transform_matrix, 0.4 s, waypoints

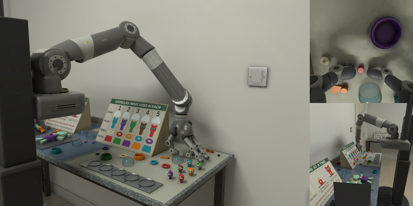R 569 -242 9, 0 0 -100, 8 -100 0, 20, tips 0 -23 158, 30 123 158, 0 21 160, -30 125 157. Base. Camera -376 -929 441, 73 67 -15, 67 -74 1
matrix: 0.997 0.083 0.000 0.569 0.083 -0.997 -0.005 -0.242 0.000 0.005 -1.000 0.009; gripper: 0.020; thumb: 0.000 -0.023 0.158; index: 0.030 0.123 0.158; middle: 0.000 0.021 0.160; ring: -0.030 0.125 0.157
base: 0.000 0.000 0.000

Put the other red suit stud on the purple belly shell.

matrix: 0.997 0.083 0.000 0.569 0.083 -0.997 -0.005 -0.242 0.000 0.005 -1.000 0.010; gripper: 0.006; thumb: 0.000 -0.017 0.158; index: 0.030 0.125 0.157; middle: 0.000 0.012 0.160; ring: -0.030 0.125 0.156
